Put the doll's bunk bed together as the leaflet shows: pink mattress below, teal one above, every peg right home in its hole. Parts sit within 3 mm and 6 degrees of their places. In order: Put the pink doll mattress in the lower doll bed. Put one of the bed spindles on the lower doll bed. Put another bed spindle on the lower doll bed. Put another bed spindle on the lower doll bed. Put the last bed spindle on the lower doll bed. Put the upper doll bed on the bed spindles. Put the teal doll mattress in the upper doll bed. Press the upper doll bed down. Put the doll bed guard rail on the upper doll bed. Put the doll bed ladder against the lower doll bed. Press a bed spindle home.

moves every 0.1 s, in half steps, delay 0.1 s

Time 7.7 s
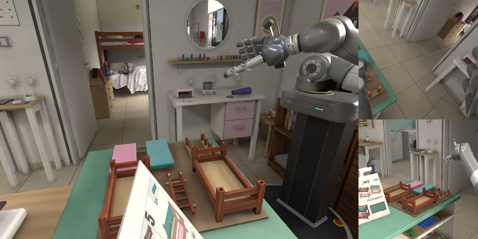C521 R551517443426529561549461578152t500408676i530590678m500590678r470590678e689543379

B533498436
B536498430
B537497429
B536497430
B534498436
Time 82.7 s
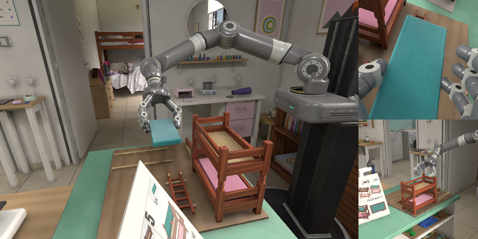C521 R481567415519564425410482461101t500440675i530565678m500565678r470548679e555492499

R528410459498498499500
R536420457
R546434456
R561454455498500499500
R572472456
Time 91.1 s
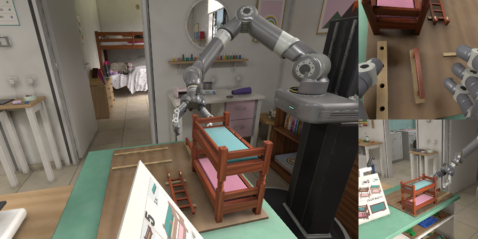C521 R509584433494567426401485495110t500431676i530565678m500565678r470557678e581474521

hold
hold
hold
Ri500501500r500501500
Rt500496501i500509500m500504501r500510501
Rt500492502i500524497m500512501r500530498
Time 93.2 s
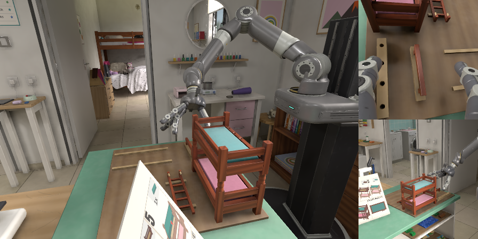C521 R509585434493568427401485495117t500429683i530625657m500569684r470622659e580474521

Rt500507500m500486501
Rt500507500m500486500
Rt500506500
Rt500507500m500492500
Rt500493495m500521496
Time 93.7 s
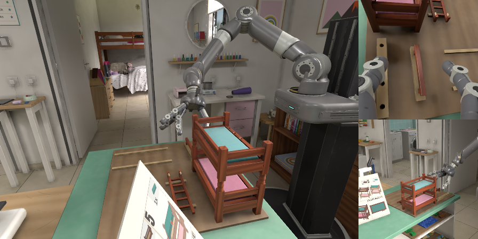C521 R509585434493568427401485495087t500438684i530625657m500549685r470625657e580474521

R499504497t500495492m500522493
R500508496t500500492m500519493
R500514493t500508495m500505495
R501518491t500512498m500494498
R499520490t500511499m500490499
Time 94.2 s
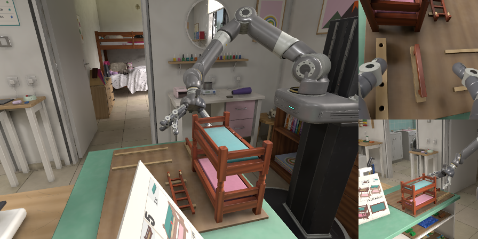C521 R509586433493567427401485495104t500440677i530625657m500567679r470625657e579475521

R498524492t500507500m500488500
R500526493t500503500m500488500
R501528494m500487500
R499524497t500505500m500488500
R499518497t500511500m500488500
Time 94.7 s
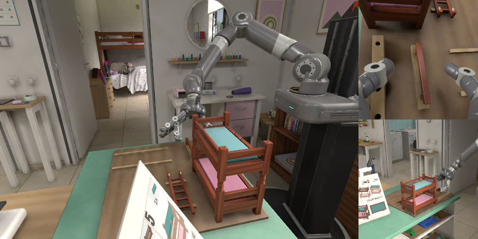C521 R509593431493567426401485495078t500449676i530625657m500551678r470625657e576480522

R500514500t500511500m500488500
R500510500t500512500m500488500
R500508500t500512500m500488500
Rt500504499i500499501m500496499
Rt500511497i500495504m500486496r500497503
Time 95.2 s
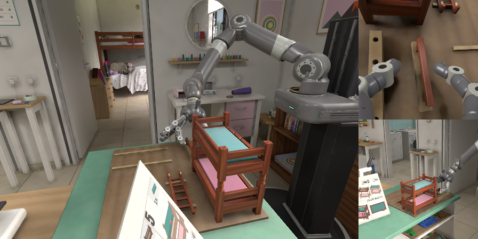C521 R509597431493567426401485495048t500462676i530625657m500533678r470625657e574483522

R500500500t500502500i500499500m500499500r500500499
Rt500509498i500497502m500488497r500498502
Rt500501501i500503497m500503502r500502498
Rt500505499i500501500m500494499r500500501
Rt500498501i500503498m500506502r500501499
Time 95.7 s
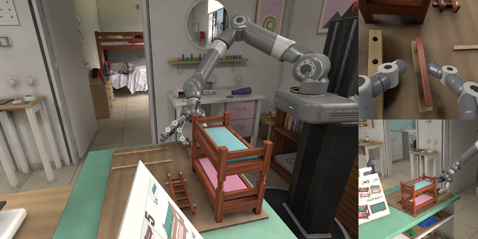C521 R509597431493568427401485495029t500471675i530622659m500523676r470624658e574483522

Rr500501499
Rt500504501m500497502r500497502
Rt500513499r500488509
Rt500514499r500488509
Rt500514498r500488509
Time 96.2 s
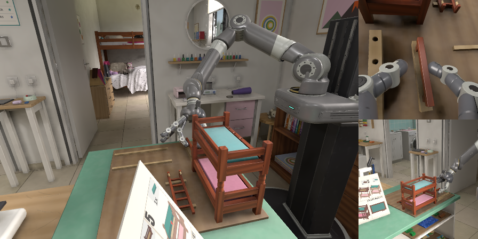C521 R509597431493568427401485495026t500474676i530623658m500524678r470620661e574483522

Rt500514497r500488508
Rt500513497r500488507
Rr500492504
Rt500508498r500496502
Rt500509497m500498498
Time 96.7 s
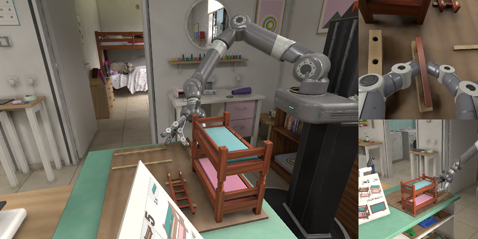C521 R509597431493568427401485495007t500492673i530623658m500522679r470602673e574483522

Rt500510497m500495497
Rt500510497m500493497
Rt500507498m500489496
Rt500504499
hold
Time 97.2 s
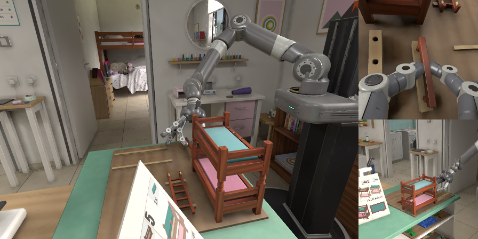C521 R509597431493568427401485495004t500498672i530623658m500525679r470601673e574483522

R500496500
R500492500
R500482500
R500472500
R501462498
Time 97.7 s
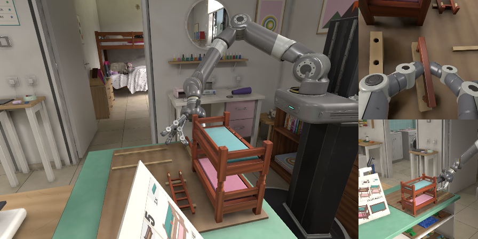C521 R509595431493568427401485495005t500497673i530623658m500525678r470601673e575482522

R505452496
R512440491
R518430486
R524420477
R531412472
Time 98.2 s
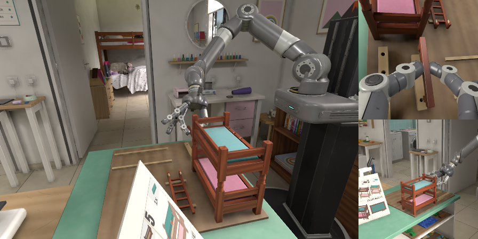C521 R511581429493568427401484495005t500497673i530623658m500525678r470601673e582470519

R534406472
R534404472501500498500
R533406469
R534412465498500499500
R535424456e550460470
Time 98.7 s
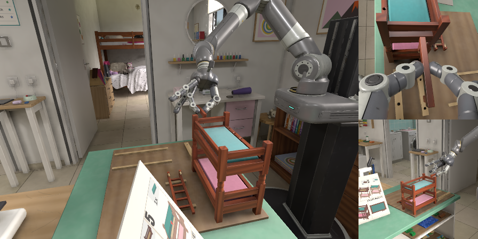C521 R521555421492569428401485496005t500497673i530623658m500525678r470601673e598451509

R537440445
R539462430
R542482418
R542494410
R543502409497498501500
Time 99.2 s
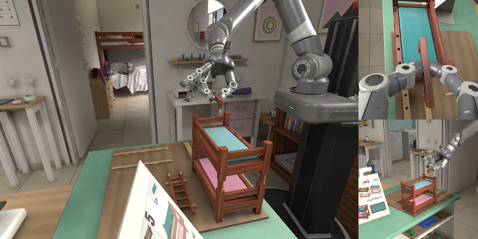C521 R531542404493569428401485496005t500497673i530623658m500525678r470601673e608442498

R541512408
R540520409
R538530413
R534538420
R525538438
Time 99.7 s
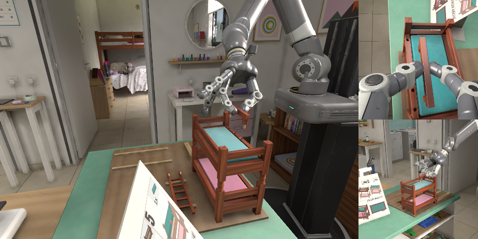C521 R542545381493568427401485495005t500497673i530623658m500525678r470601673e601442490

R518534457
R510526476
R505516489
R501508498
hold
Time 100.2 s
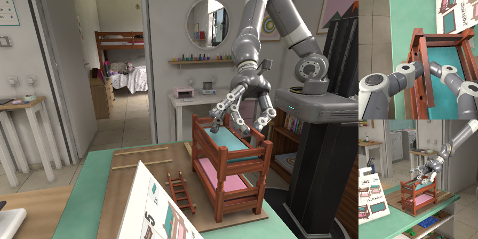C521 R547554368493568427401485495005t500497673i530623658m500525678r470601673e590446487

hold
R500502500503498499500
R501504498
R501508498501496498500
R502512501502496497500
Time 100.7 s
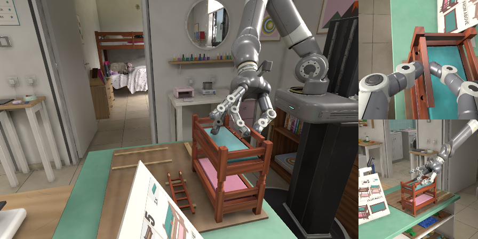C521 R547555368494568427401485494005t500497673i530623658m500525678r470601673e590446486

R500514500
R501514498
R502514501
R502516501
R501512498
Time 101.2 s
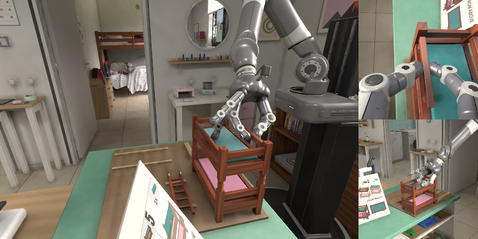C521 R548558368496569428401487492005t500497673i530623658m500525678r470601673e587448485

R500506500
hold
hold
R500502500t500488501m500508500
Rt500490500
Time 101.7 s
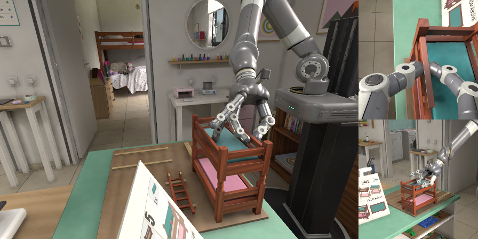C521 R548560368496569428401487492005t500497673i530623658m500525678r470601673e585449486

Rt500492498
Rt500489500m500509500
R500500500t500486502m500508500
Rt500483503m500506500
Rt500483503
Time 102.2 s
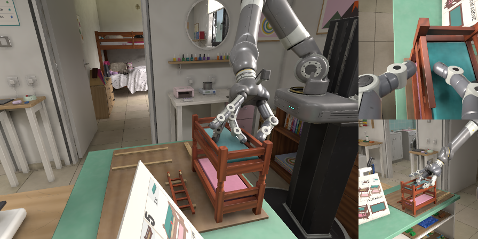C521 R548560368496569428401487492030t500483673i530623658m500536678r470601673e585449486

Rt500484502
Rt500486501
hold
hold
hold
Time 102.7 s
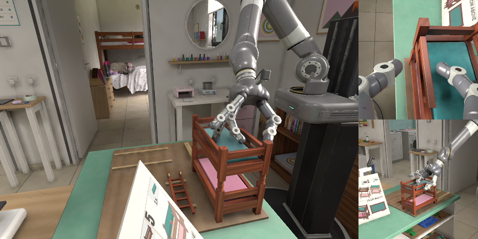C521 R548560368496569428401487492053t500462676i530623658m500538678r470601673e585449486

R500488500
R497476501502500501500
R487466502506502501500
R472460499512502500500
R452464498521500501500e547464425
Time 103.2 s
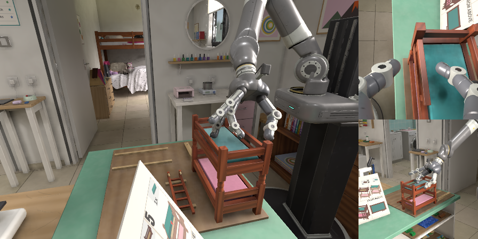C521 R546556368495571429401486493055t500460676i530623658m500538678r470601673e590445482

R436472500528498501500e519482427
R431484502529498499500e494498437
R431492502529498499500e478508444
R429496501531498500500
R422496501533496500500
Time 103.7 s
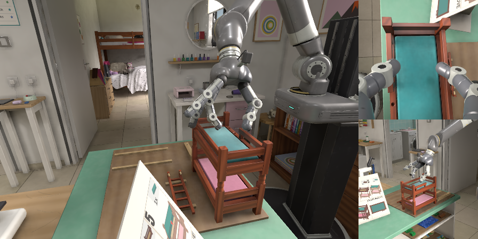C521 R530550369497585447401489488056t500460676i530623658m500538678r470601673e593441465

R413496500536496499500
R406498500538496500500
R408500499538496500500
R414504498538496500500
R421512498535496501500
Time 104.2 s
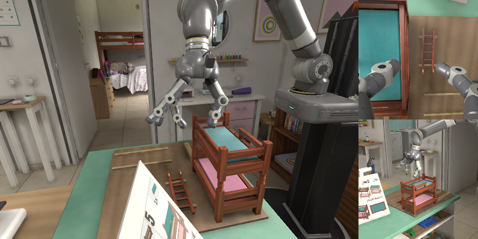C521 R507549370500597477402496482056t500460676i530623658m500538678r470601673e578453448

R436532498528496501500
R454556498519496500500
R474580500511498502500
R490598501
R500606500502498501500
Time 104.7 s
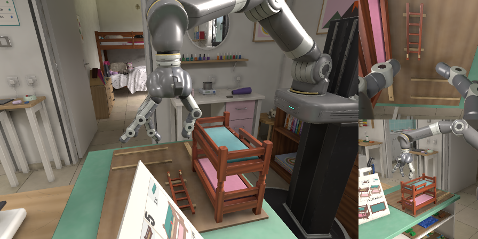C521 R491560370501600499402500479056t500460676i530623658m500539678r470601673e566471432

R500608500
R500600500
R502582501e479530503
R502554501
R502534501
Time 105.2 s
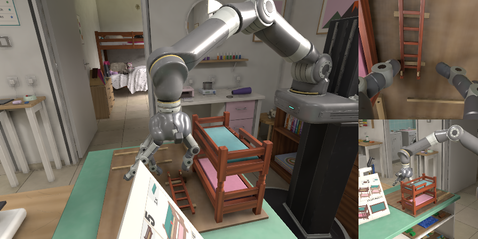C521 R491586370500600501402501478056t500460676i530623658m500539678r470601673e560480430

R501514498
hold
R500500500
hold
Rt500499500r500516490
R502502501
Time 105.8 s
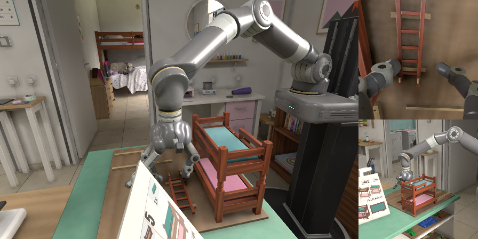C521 R491591370500600500402500478056t500460676i530623658m500539678r470601673e559482430

R506508501r500516489
R511516502r500513490
R513524501
R512530503
R511530502
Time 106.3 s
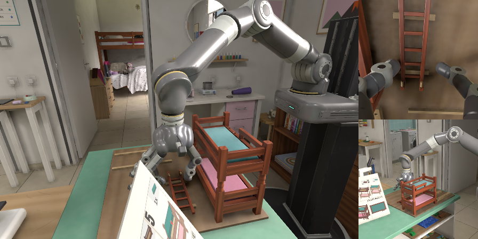C521 R493594370500600500402500478056t500459676i530623658m500539678r470623658e559482430

R508528503
R504524500
R502520501
R500516500
R500510500
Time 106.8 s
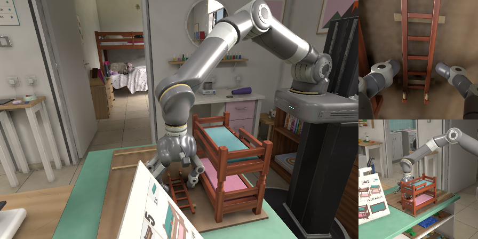C521 R495602370500600500402500478056t500459676i530623658m500539678r470625657e558484429

R500506500
Rm500501500
hold
hold
Rt500505500m500496500
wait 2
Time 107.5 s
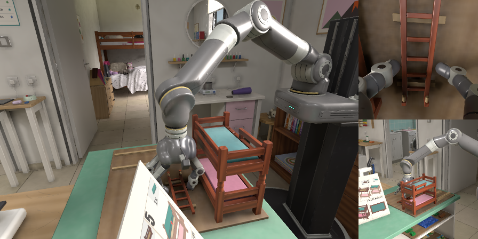C521 R495603370500600500402500478055t500460676i530623658m500538678r470625657e557485429

Rt500505500m500496500
Rt500505500m500496500
Rt500502500m500498500
Rt500505499i500499500m500494499r500498502
Rt500508498i500495504m500490498r500494505
R500502500i500492507m500488497r500492507
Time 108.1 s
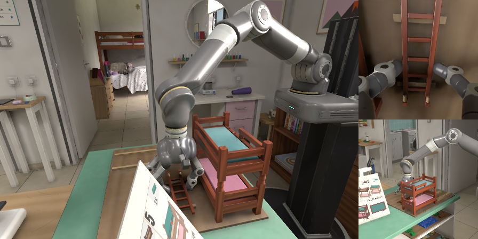C521 R495603370500600500402500478046t500464676i530623659m500533678r470625657e557485429

R500498500t500509498i500493506m500489498r500492507
R499490502i500494504r500492506
R496478510i500495504r500492506
R492470521i500497502r500492505
R482466536r500492505
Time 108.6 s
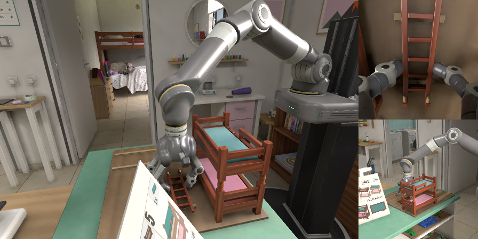C521 R495601371500600500402500478043t500465675i530608670m500532678r470613667e558484430

R473464554
R469468573i500498501r500493504
R468470586500502500500
R478474592i500497502r500495503
R490474592i500496502r500496502
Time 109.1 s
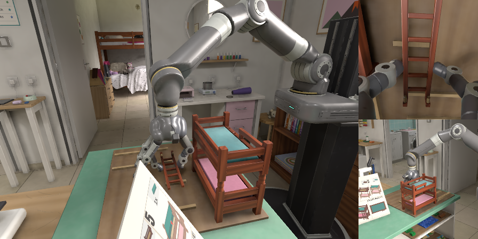C521 R488592387500600500402500479043t500466675i530607671m500532678r470603673e558477440

R507474594
R520476593e523456561
R526476594i500497501m500488497r500498501
R532476593i500496502
R539476585
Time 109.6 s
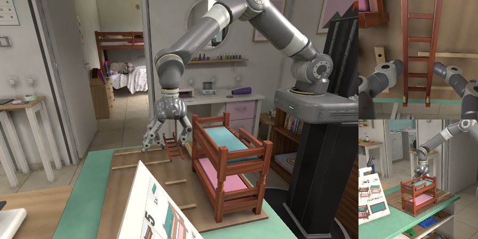C521 R490585413499600500402499479043t500466675i530602673m500532678r470598675e564465456

R548476575i500496502r500499500
R561474557
R573472541
R575474528t500507499i500498501r500498501
R567480518
